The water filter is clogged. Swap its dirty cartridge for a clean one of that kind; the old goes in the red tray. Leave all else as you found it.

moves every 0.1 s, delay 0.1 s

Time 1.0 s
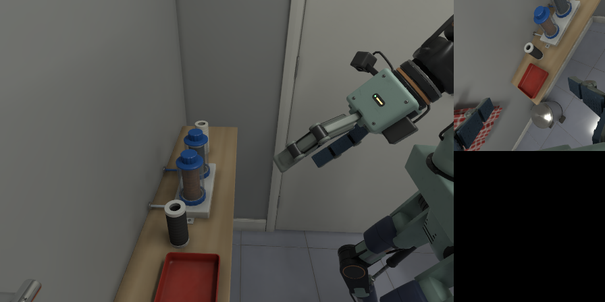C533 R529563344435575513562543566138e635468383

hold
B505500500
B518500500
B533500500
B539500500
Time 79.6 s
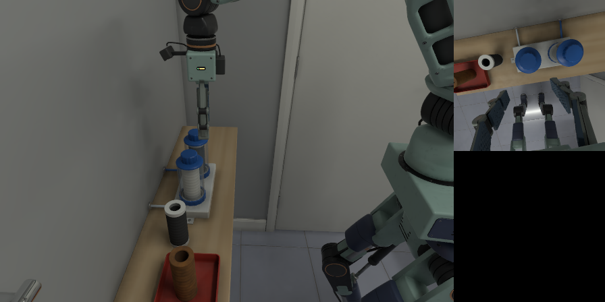C533 R487575406499600500496500600084e566489374

R511493498
hold
hold
hold
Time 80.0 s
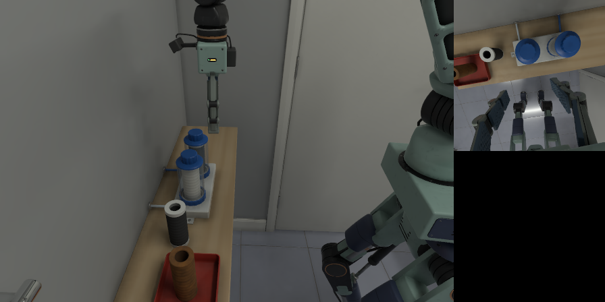C533 R491572405500600500496500600084e572484373

hold
hold
hold
hold
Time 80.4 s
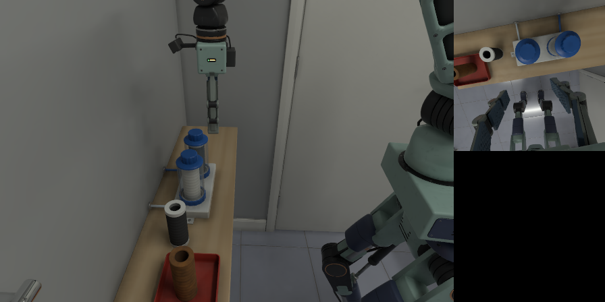C533 R491572405500600500496500600084e571484373

hold
hold
hold
hold
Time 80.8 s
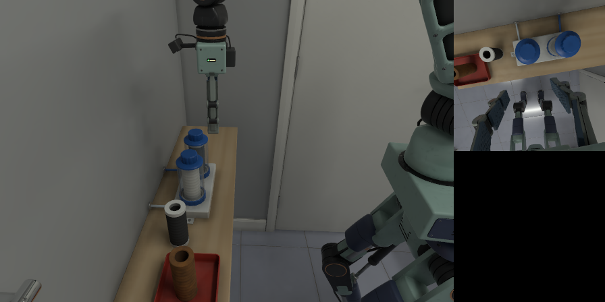C533 R491572405500600500496500600084e571484373

done
